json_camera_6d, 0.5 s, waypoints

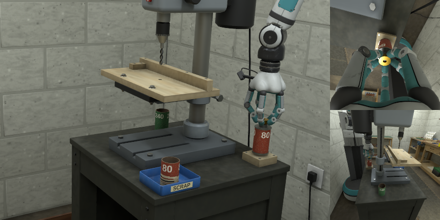R 300 27 1556, -5 96 27, 99 9 -11, 27, tips 0 -22 146, 20 -7 146, 13 17 146, -12 17 146, -20 -8 147. Camera 575, 5 -96 -28
{"arm": {"position": [0.300, 0.027, 1.556], "rotation": [0.124, -0.260, 0.958, 0.991, 0.085, -0.105], "gripper": 0.027, "thumb": [0.000, -0.022, 0.146], "index": [0.020, -0.007, 0.146], "middle": [0.013, 0.017, 0.146], "ring": [-0.012, 0.017, 0.146], "little": [-0.020, -0.008, 0.147]}}

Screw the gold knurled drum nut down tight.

{"arm": {"position": [0.300, 0.027, 1.556], "rotation": [0.164, -0.256, 0.952, 0.985, 0.095, -0.145], "gripper": 0.039, "thumb": [0.000, -0.028, 0.146], "index": [0.026, -0.009, 0.146], "middle": [0.015, 0.021, 0.146], "ring": [-0.016, 0.021, 0.146], "little": [-0.027, -0.009, 0.146]}}
